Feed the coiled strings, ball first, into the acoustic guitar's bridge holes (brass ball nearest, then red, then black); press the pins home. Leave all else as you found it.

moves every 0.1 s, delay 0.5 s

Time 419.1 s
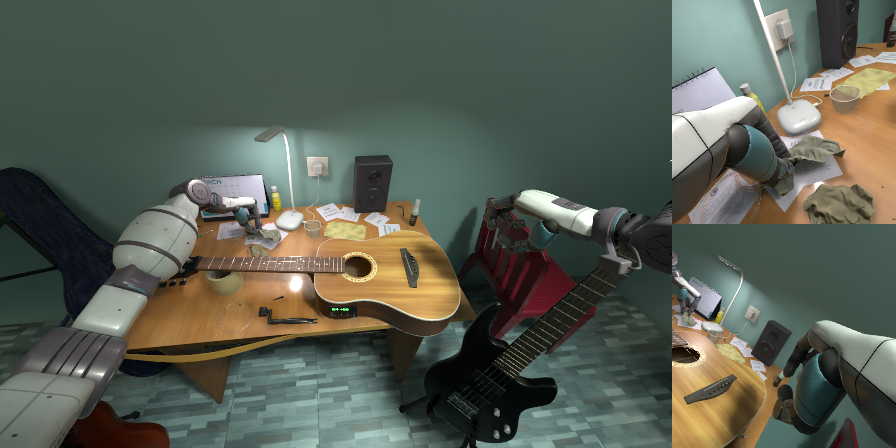C540 R586595350477590536467458584005t524540633i527576635m509554593e664585213 L423649416526597494459505409000t522452654i525434656m509444578e390611285 E494540

L505485494e492497497
L509484490
L510492486
L512501486
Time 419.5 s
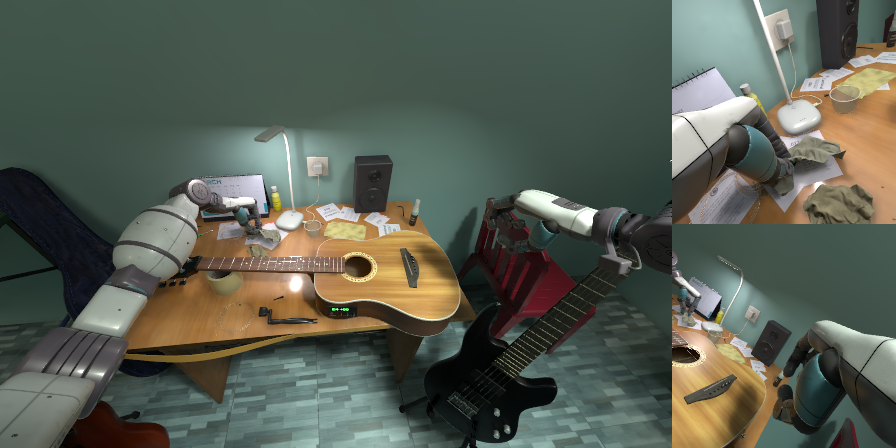C540 R586595350477590536467458584005t524540633i527576635m509554593e664585213 L424649416526597494459505409000t522452654i525434656m509444578e390611285 E494540

L511508487
L507513493
L502516498
L498518502
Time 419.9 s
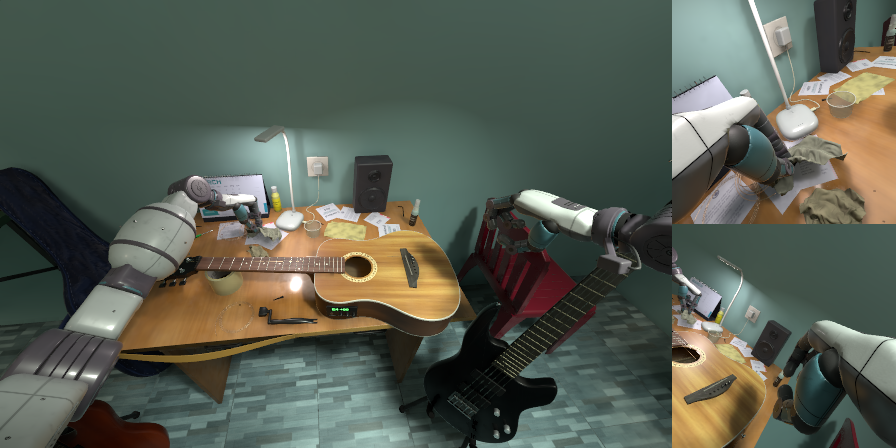C540 R586595350477590536467458584005t524540633i527576635m509554593e664585213 L425645414525597494459505409000t522452654i525434656m509444578e388611284 E494540

L498518502
L499512501
hold
hold
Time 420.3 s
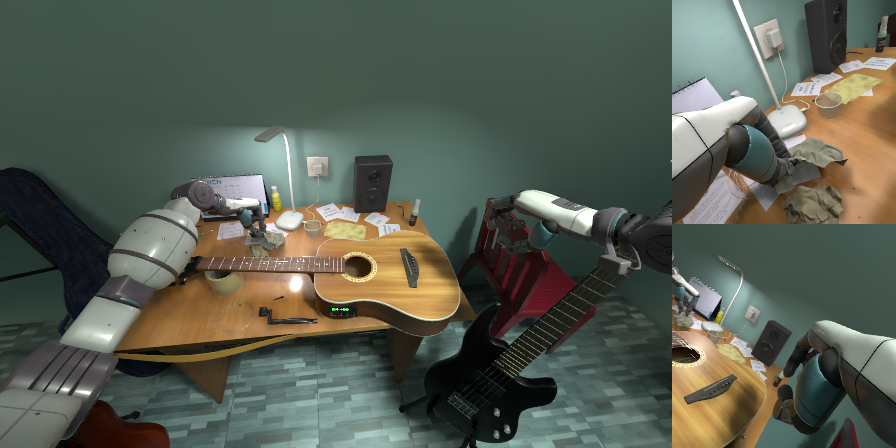C540 R586595350477590536467458584005t524540633i527576635m509554593e664585213 L430647409525597494459505409000t522452654i525434656m509444578e387615280 E494540

L500500500
hold
hold
hold
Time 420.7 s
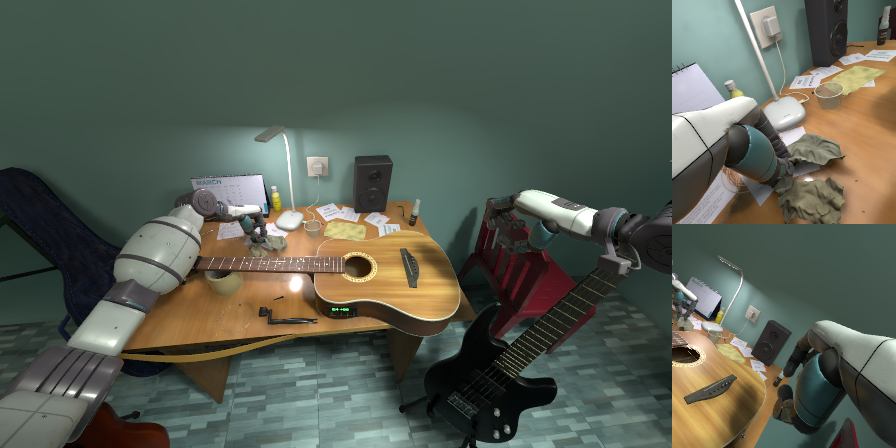C540 R586595350477590536467458584005t524540633i527576635m509554593e664585213 L429654410526596494459505409000t522452654i525434656m509444578e388616280 E494540

hold
Lt502474490i504526489
Lt501486494i502513494m500501504
Lt500506498i498489500m500502509
Lt499516499i496479500m500501508
Lt500519500i497480499m500501510
Lt500514501i499487500m500500507
Li500497499m500501504
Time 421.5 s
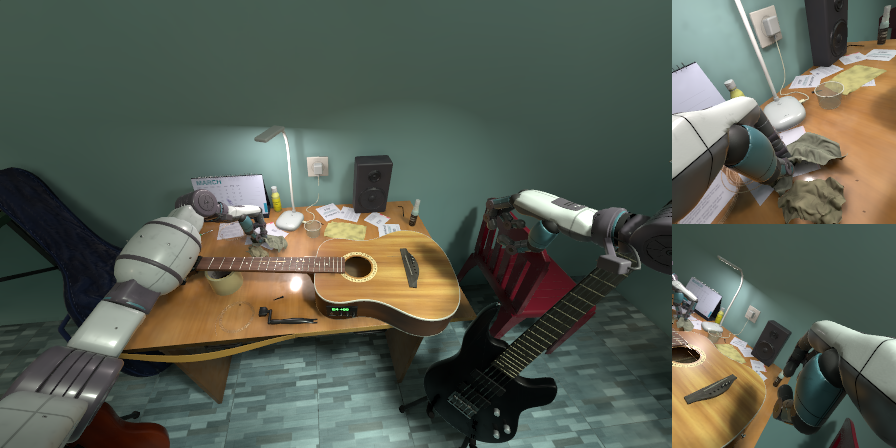C540 R586595350477590536467458584005t524540633i527576635m509554593e664585213 L429654410526597494459505409000t522452654i525434656m509444578e388616280 E494540

Lt500501500i500501500m499499502
hold
hold
L500488500
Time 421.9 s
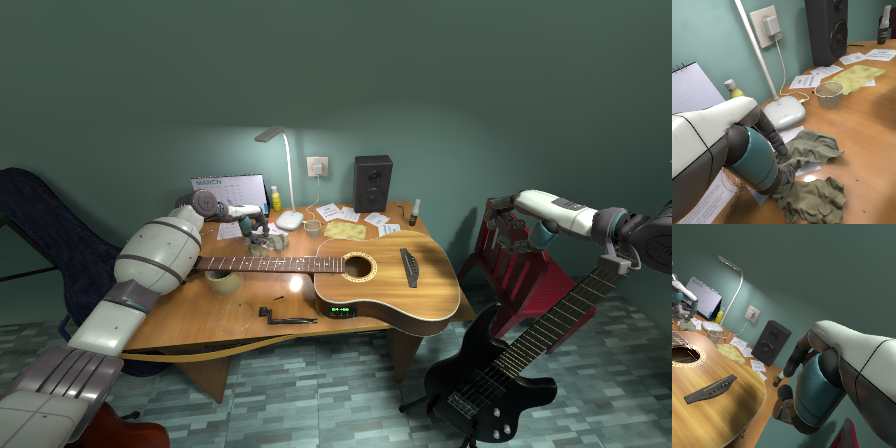C540 R586595350477590536467458584005t524540633i527576635m509554593e664585213 L429654410526597494459505409012t521464653i523417655m509446588e388616280 E494540

L500475500
L499466502
L498466502
L496464504
L494462506
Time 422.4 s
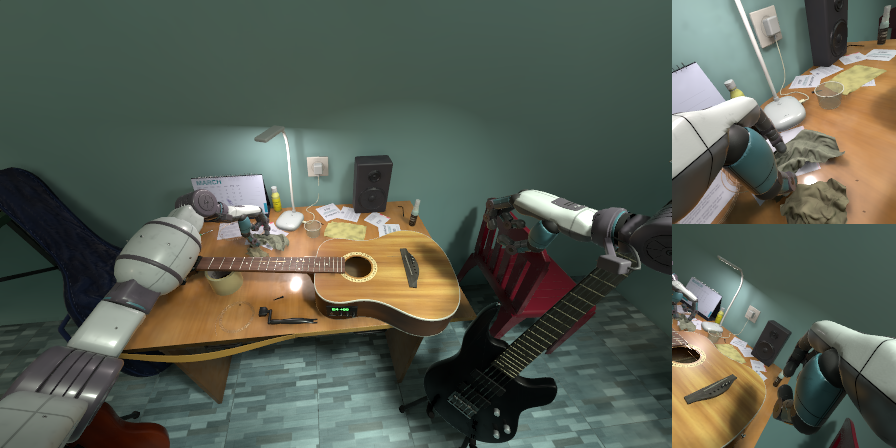C540 R586595350477590536467458584005t524540633i527576635m509554593e664585213 L429654410526597494459505409019t521470653i523414655m508446593e388616280 E494540

L494460508
L494462507
L496475504
L498490502
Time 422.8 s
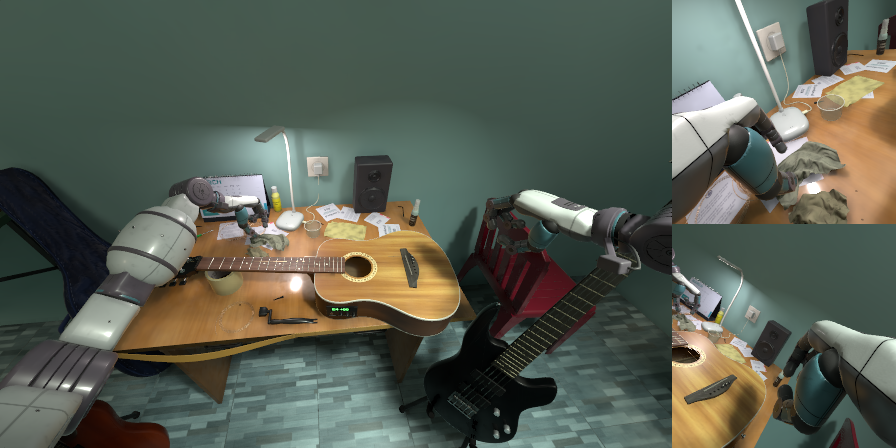C540 R586595350477590536467458584005t524540633i527576635m509554593e664585214 L429643411525597494459506409019t521470653i523414655m508446593e386613281 E494540

hold
hold
hold
Lt500501500i500498500
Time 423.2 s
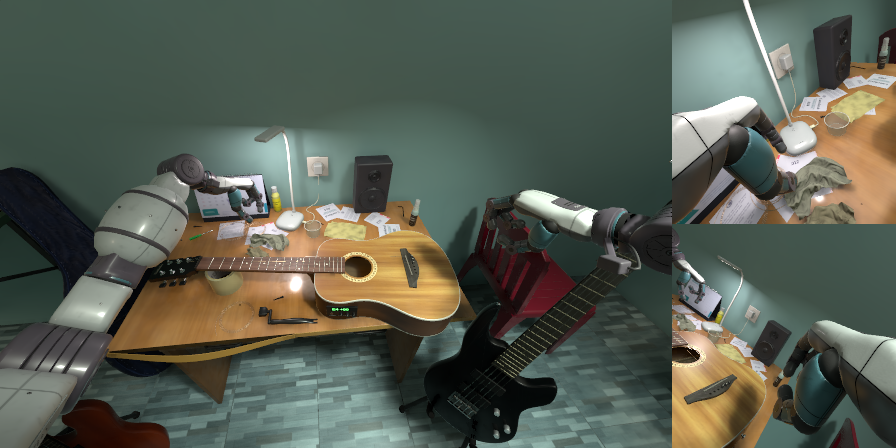C540 R586595350477590536467458584005t524540633i527576635m509554593e664585213 L427629413526597494459505409019t521470653i523414655m508446593e385606286 E494540

Lt500510502i499487502
Lt500526502i499476502
Lt500534501i499464499
Lt500533497i500472497
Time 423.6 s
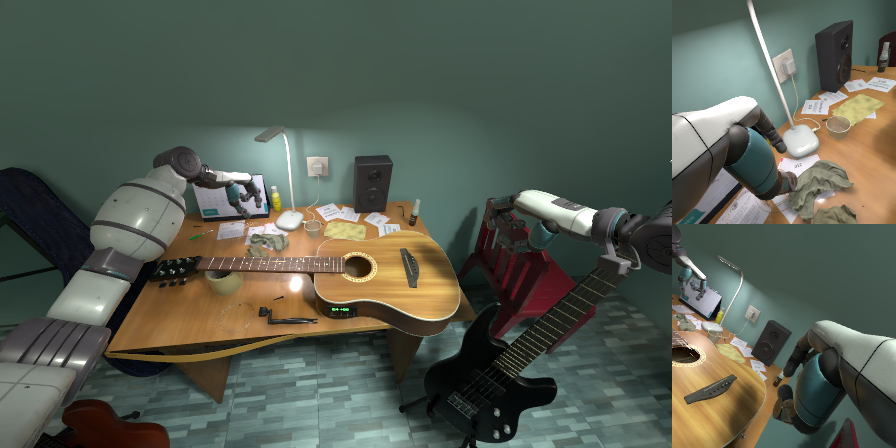C540 R586595350477590536467458584005t524540633i527576635m509554593e664585213 L426625414525597494459505409019t521470653i523414655m508446593e385605287 E494540

Lt500522496i500480496
hold
hold
hold
hold
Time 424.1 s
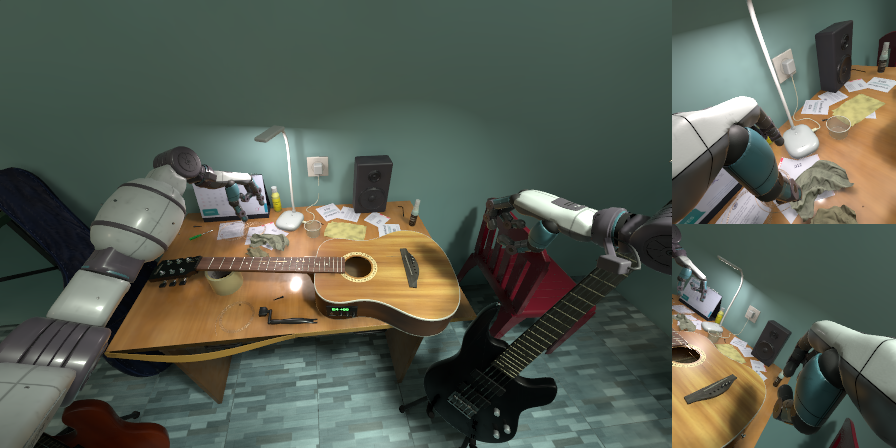C540 R586595350477590536467458584005t524540633i527576635m509554593e664585213 L426625414525597494459505409054t521492656i521390657m508445593e385605287 E494540

L499492504501502502500t500497501i500503501
L498488509503504504500t500493502i500506502
L495498517507507508500t500490502i500509502
L493519522509510511500t500489501i500511501
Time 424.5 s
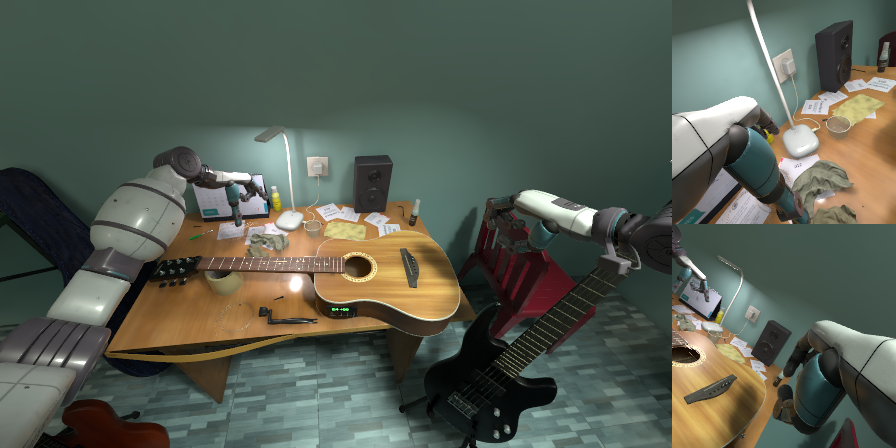C540 R586595350477590536467458584005t524540633i527576635m509554593e664585213 L426625414525597494459505409086t521514652i522371653m508445593e385605287 E494540

L492530526510511513500t500489500i500511500
L492531527511512513500t500491499i500510499
L492531527511512513500t500491500i500510500
L492531525511511513500t500491499i500510497
L494530520509508511500t500491497i500511492
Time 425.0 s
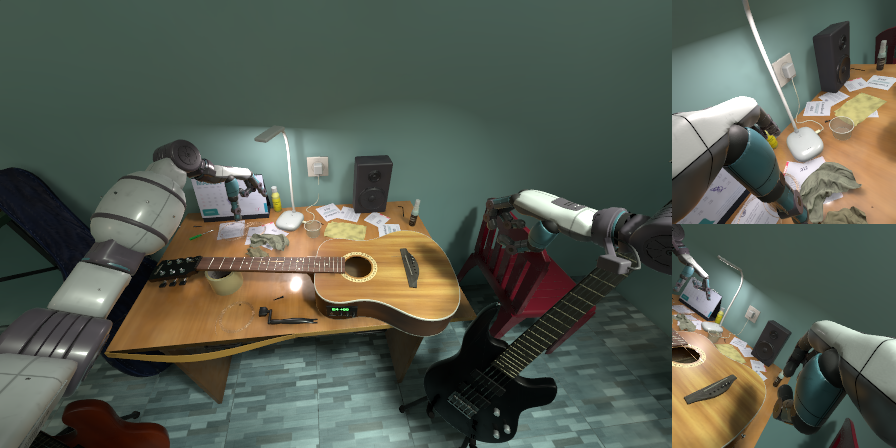C540 R586595350477590536467458584005t524540633i527576635m509554593e664585214 L425622416522598496456506411080t521510653i522374654m508445593e386602290 E494540

L496530514506506508500t501490490i502510486
L498529508t502490485i503509484
L499526503502501501500t502491483i502509488
L500517500t502493488i502509494
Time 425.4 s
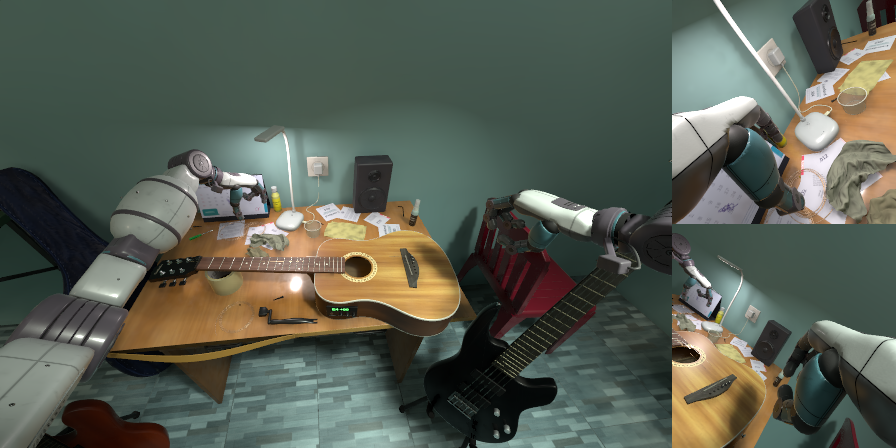C540 R586595350477590536467458584005t524540633i527576635m509554593e664585213 L420635428503600509439509422057t521495653i522390654m508445593e391600295 E494540

Lt500492494i501510498
L500500500t500491498i501510500
Lt500491500i501511501
Lt500493500i500505500
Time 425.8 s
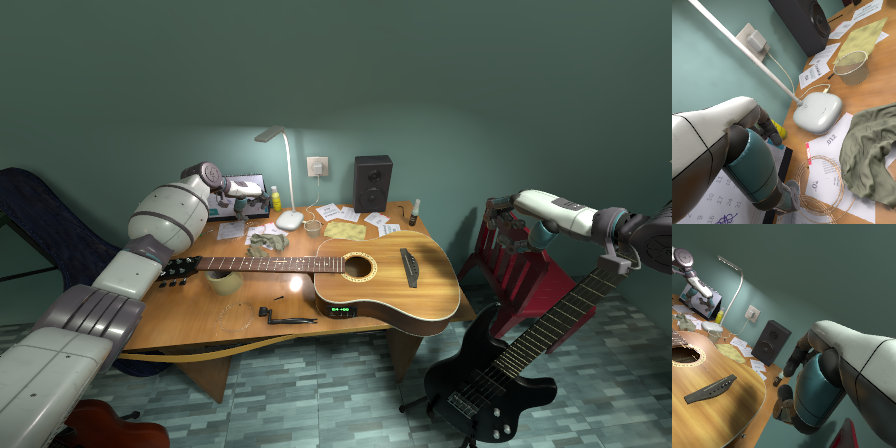C540 R586595350477590536467458584005t524540633i527576635m509554593e664585213 L418646435494598517430508429036t523482645i524405641m508445593e396600298 E494540

Lt500494500i500505500
Lt500493500i500502500
Lt500503499i500502499
Lt500499498i501506497m501500497
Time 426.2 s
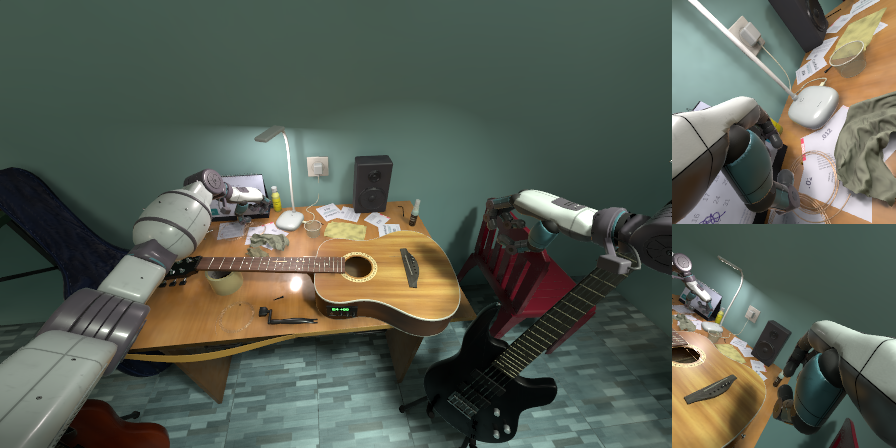C540 R586595350477590536467458584005t524540633i527576635m509554593e664585214 L418651435494598518430509429020t524472633i526417635m508445593e397601297 E494540

Lt500501500i500501500m501500500
Lt500497501
Lt500497501m500500502
L500502500t500499500i500500499
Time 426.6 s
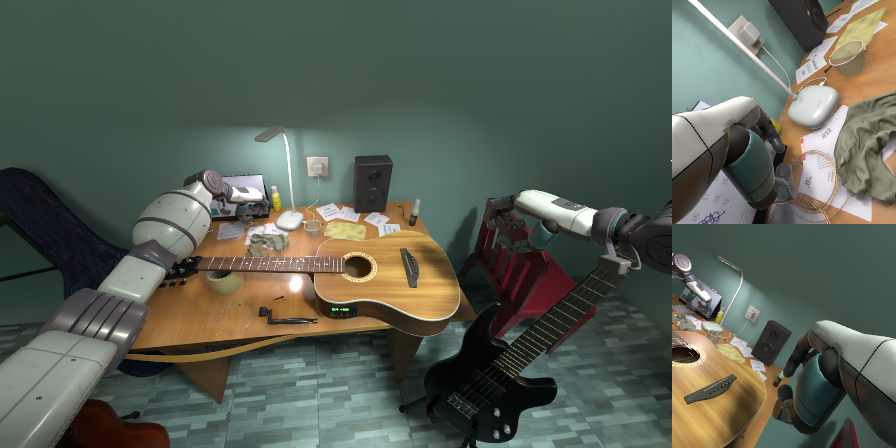C540 R586595350477590536467458584005t524540633i527576635m509554593e664585213 L418651435494598518430509429009t524464633i526423635m508445593e397601297 E494540

L501510500t501494498i501505498m500500497
L502519500t500497500i500499500m499500500
L503523500
L502520500m500500502
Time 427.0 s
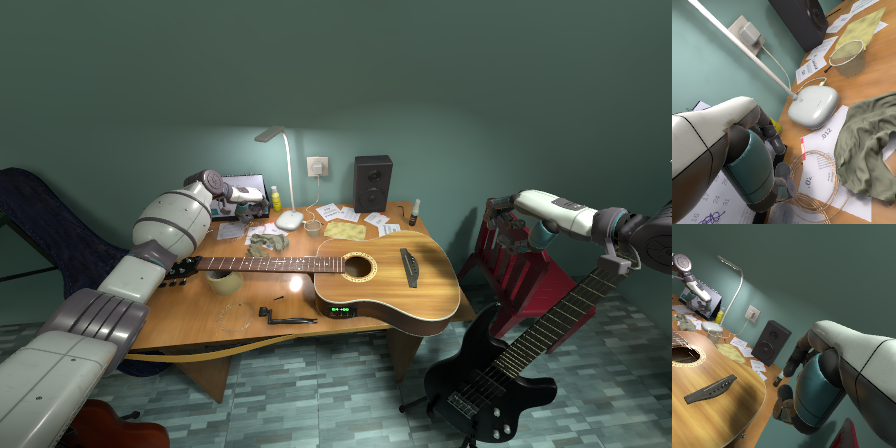C540 R586595350477590536467458584005t524540633i527576635m509554593e664585213 L418651435494598518430509429007t524463632i527427634m509445592e397601297 E494540

L501516500
L500512499
L500507499
hold
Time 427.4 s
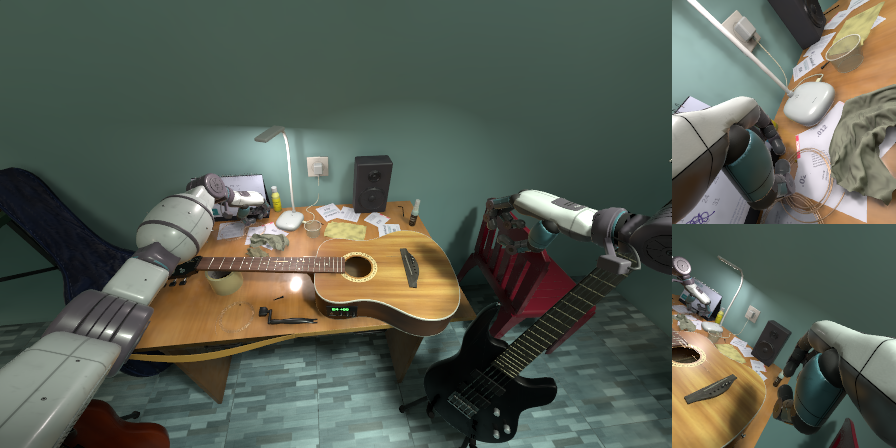C540 R586595350477590536467458584005t524540633i527576635m509554593e664585214 L418654435494598518430509429001t525459632i527428634m509445591e398602297 E494540

L500503500t500501501
Lt500502501
Lt501501501
Lt500497501i500503500
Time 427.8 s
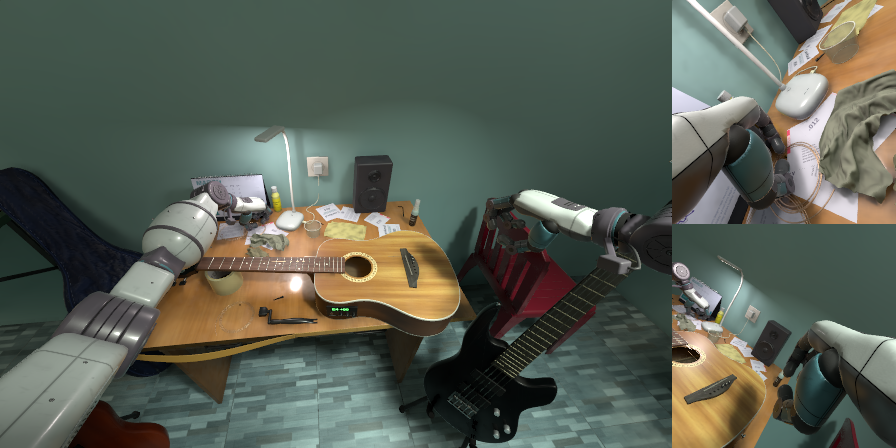C540 R586595350477590536467458584005t524540633i527576635m509554593e664585214 L419661435494598518430509429002t524458633i527425635m509445593e401604297 E494540

Lt500496501i500505500
hold
Lt500497500i500505500
Lt500497500i500505500
hold
Lt500497500i500504500
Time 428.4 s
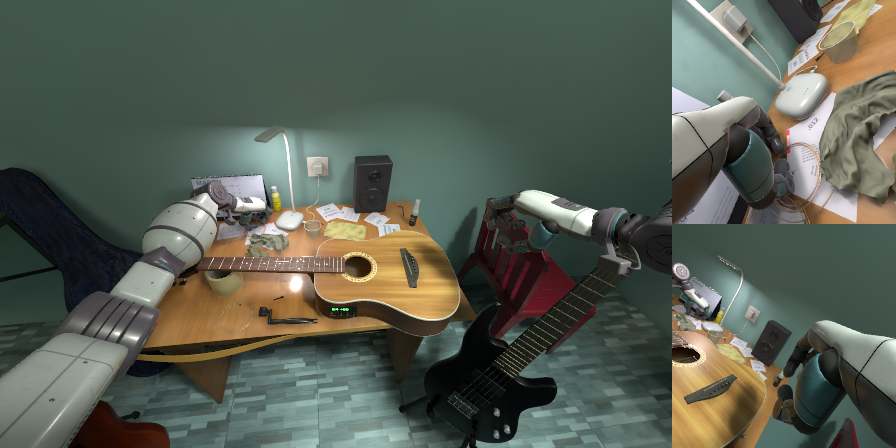C540 R586595350477590536467458584005t524540633i527576635m509554593e664585214 L419661435494598518430509429002t524458632i527425635m509445593e401604298 E494540

Lt500496500i500504500
Li500504500
Lt501500500i500500501
Lt501498498i500502499m500500498
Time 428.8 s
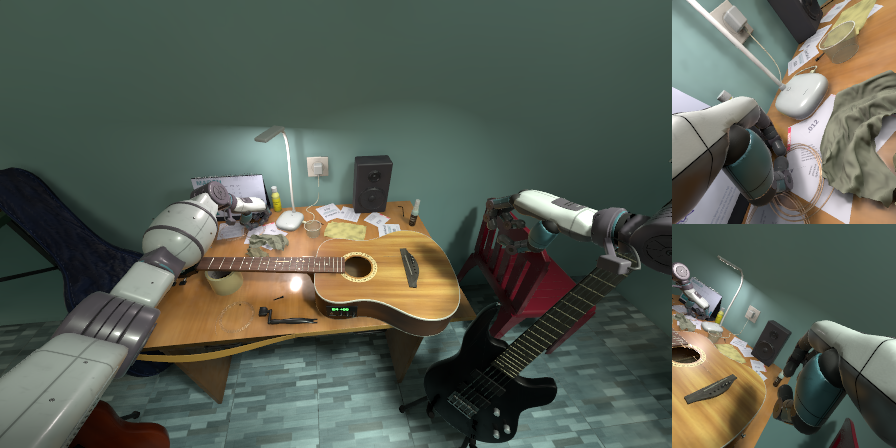C540 R586595350477590536467458584005t524540633i527576635m509554593e664585214 L419661435494598519430509429000t524453633i527431635m509445593e401604297 E494540

Lt501496498i501504498m500501496
hold
Lm500500496
L500500500m500500496
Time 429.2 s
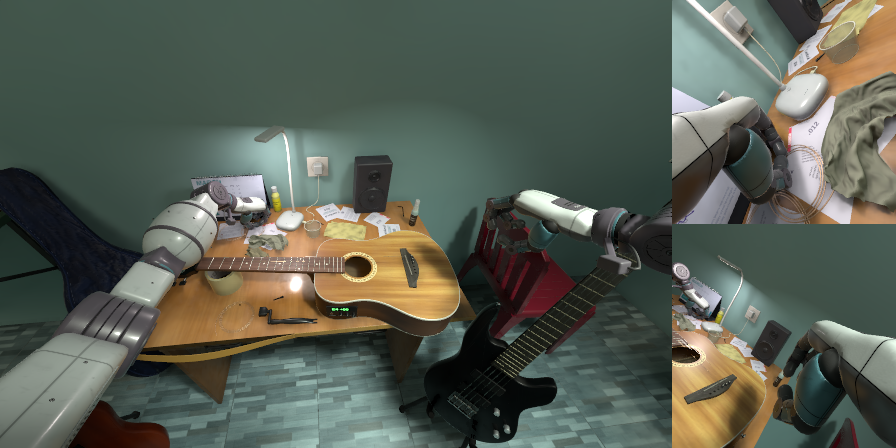C540 R586595350477590536467458584005t524540633i527576635m509554593e664585214 L419661435494598519431509429000t524451633i528434635m509445593e401604297 E494540

L500496500m500500496
L500491500m500500496e494496500
L500485500m500500496
L500475501m500500496
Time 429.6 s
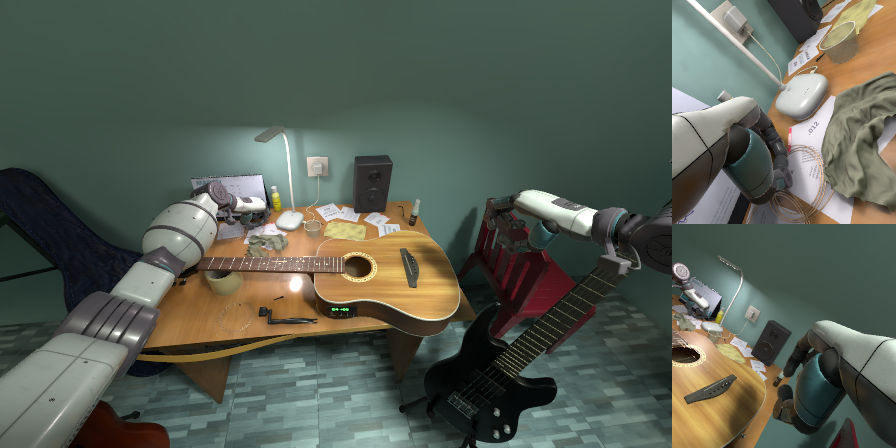C540 R586595350477590536467458584005t524540633i527576635m509554593e664585214 L419661435494598519431509429000t524451633i528434635m509446590e401604297 E494540

L500470500m500499497
L500478500
L500492500
hold
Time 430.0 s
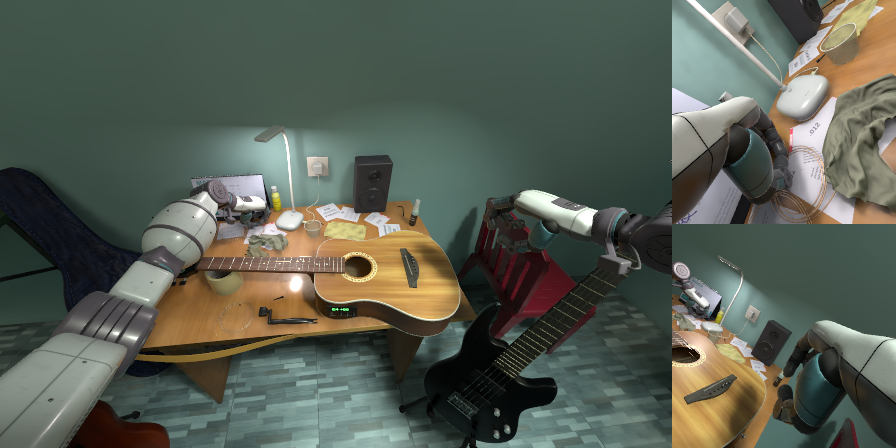C540 R586595350477590536467458584005t524540633i527576635m509554593e664585213 L419660435494598518430509429000t524451634i528434635m509446585e400603297 E494540

hold
hold
hold
Rt500499502i499503504
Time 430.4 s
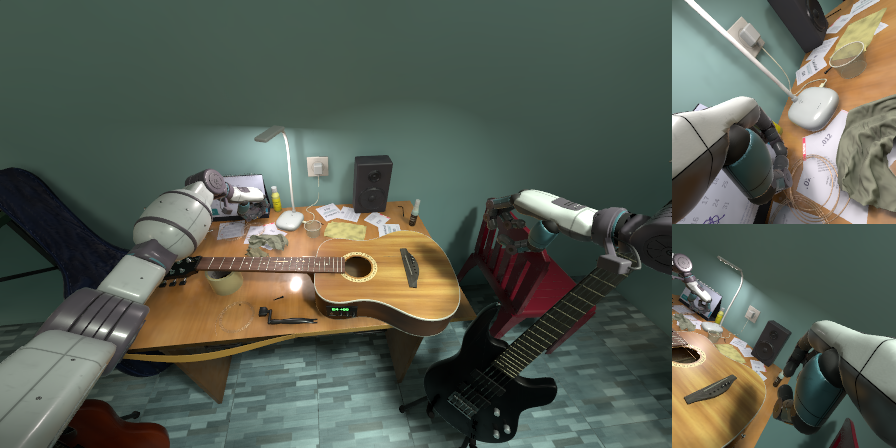C540 R586595350477590536467458584005t524540633i527576635m509554593e664585214 L419650435494598519431509429000t524451634i528434635m509445581e397601297 E494540

Rt501490511i497514514
Rt501473519i495534519
Rt500456517i496546513
Rt500458508i498538503
Rt498473501
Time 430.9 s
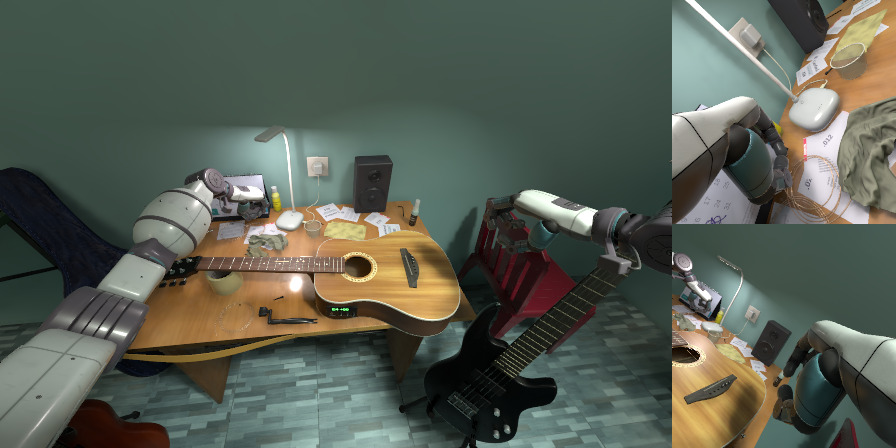C540 R586595350477590536467458584005t524540633i527576635m509554593e664585214 L419650435494598518430509429000t524451634i528434635m509445581e397601298 E494540

Rt497489498
Rt497495499
hold
hold
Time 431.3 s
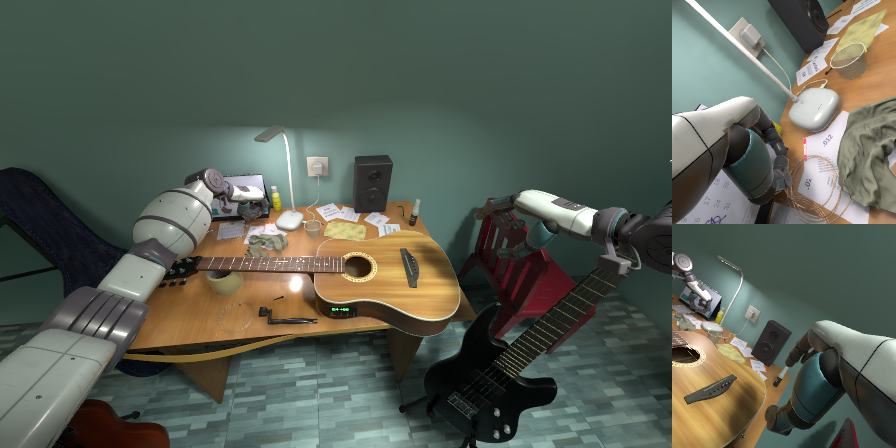C540 R586595350477590536467458584060t525506654i521618655m509554593e664585213 L419650435494598518430509429000t524451634i528434635m509445581e397601298 E494540

hold
hold
hold
hold
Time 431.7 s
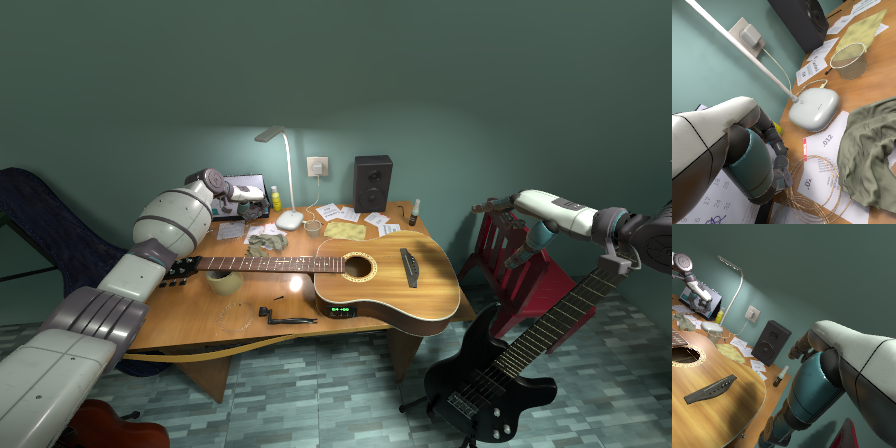C540 R586595350477590536467458584085t521486652i521628653m509554593e664585213 L419650435494598518430509429000t524451634i528434635m509445581e397601298 E494540

Rt500507501i500497501 L500476500
Rt500511501i500494501 L500453500
Rt500513501i500491501 L500436500
Rt500512500i500490500 L500439499
Rt500511500i500493499 L500439500
Rt500511500 L500440501
Rt500511500i500496499 L500441500e492472510
Rt500511500i500493500 L500439500
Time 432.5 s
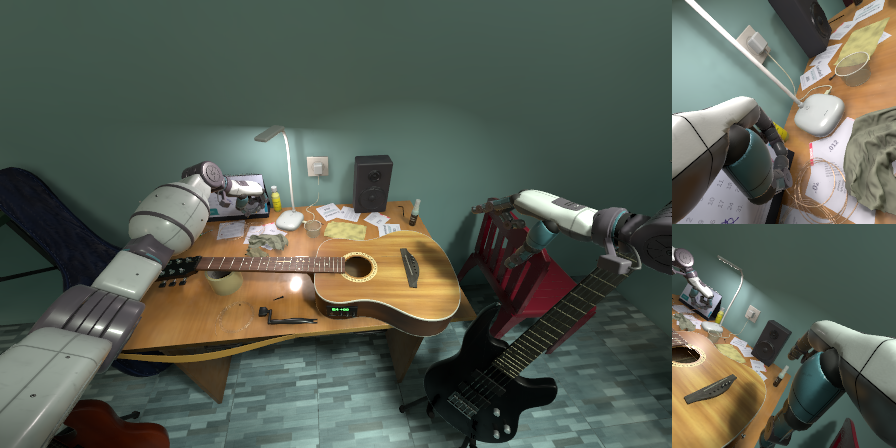C540 R586595350477590536467458584077t522492653i521625654m509554593e664585213 L419641435494598519431509429000t524451634i528434635m509445581e395598298 E494540

Rt500511500i500490500 L500439499
Rt500510500i500489500 L501439499
Rt500509500i500489500 L502440499
Rt500508500i500489500 L503440499
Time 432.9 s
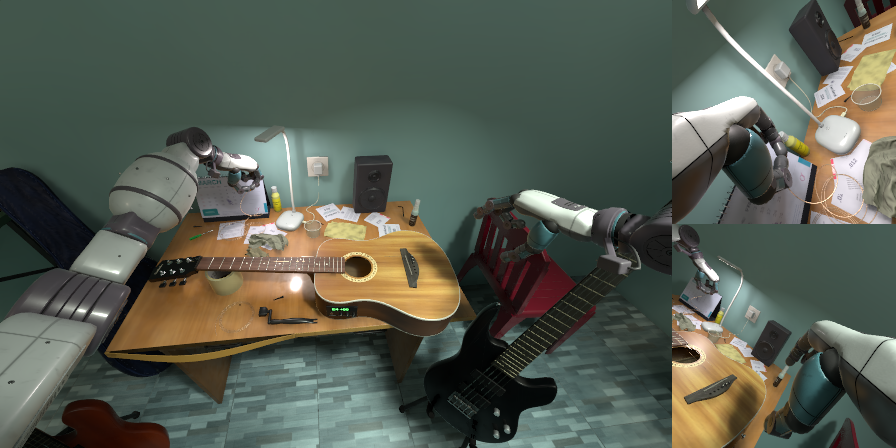C540 R586595350477590536467458584058t522505653i521613655m509554593e664585214 L419620435494598519431509429000t524451634i528434635m509445581e392590301 E494540

Rt500508500i501489500 L503440498
Rt500508500i501489500 L503440497
Rt500509500i501489500 L503440497
Rt500509500i501489500 L504440497
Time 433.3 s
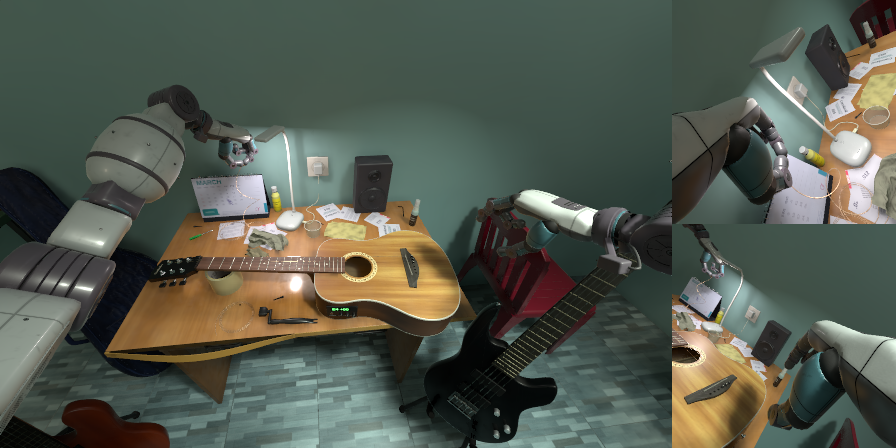C540 R586595350477590536467458584038t522520653i521602655m509554593e664585214 L419592435494598519431509428000t524451634i528434635m509445581e390579305 E494540

Rt500502499i500495499m500500499 L505440497
Rt501513497i502485496m500500497 L505441497e507458508
Rt500499500i500498500m499500500 L505441496
Rt500501501i500500501m500500501 L505441495
